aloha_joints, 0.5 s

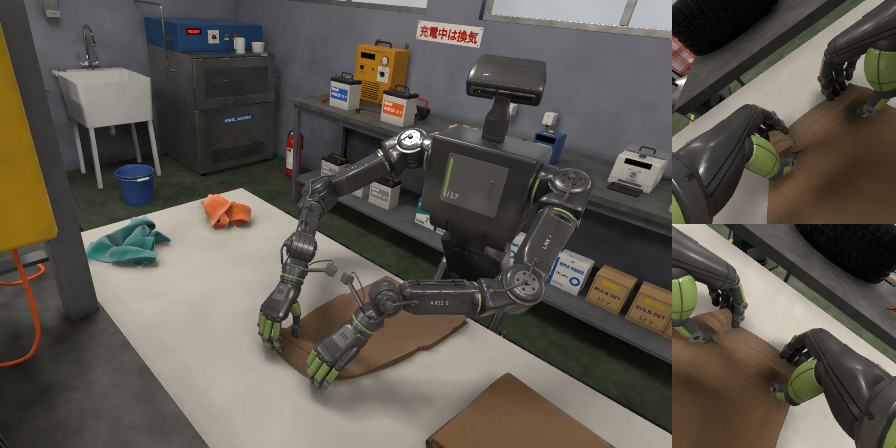R joints 54 37 -61 79 47 -53 41, 615 -189 818, 0 19 -98, 100 4 1, 41, tips 16 21 124, 20 76 125, 4 77 124, -13 77 122, -27 79 110. L joints 62 3 -69 56 41 -53 43, 624 -65 817, -4 -19 -98, -97 24 -1, 35, tips 16 -26 123, 21 -76 125, 4 -76 124, -13 -77 122, -27 -79 109. Torso joints 409. Base. Camera 1173 323 1549, -72 -51 -47, -61 79 8
[1.078, 0.055, -1.202, 0.979, 0.708, -0.918, 0.755, 0.36, 0.016, -0.026, 0.123, 0.021, -0.076, 0.125, 0.004, -0.076, 0.124, -0.013, -0.077, 0.122, -0.027, -0.079, 0.109, 0.944, 0.646, -1.067, 1.374, 0.828, -0.923, 0.712, 0.43, 0.016, 0.021, 0.124, 0.020, 0.076, 0.125, 0.004, 0.077, 0.124, -0.013, 0.077, 0.122, -0.027, 0.079, 0.110, 0.409, 0.000, 0.000, 0.000]

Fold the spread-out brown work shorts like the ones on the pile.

[1.065, 0.064, -1.206, 0.999, 0.699, -0.927, 0.768, 0.52, 0.015, -0.014, 0.124, 0.021, -0.079, 0.125, 0.004, -0.079, 0.125, -0.012, -0.079, 0.122, -0.028, -0.081, 0.109, 0.931, 0.653, -1.070, 1.386, 0.824, -0.927, 0.721, 0.47, 0.016, 0.022, 0.124, 0.021, 0.078, 0.125, 0.004, 0.079, 0.125, -0.013, 0.076, 0.122, -0.027, 0.077, 0.109, 0.408, 0.000, 0.000, 0.000]
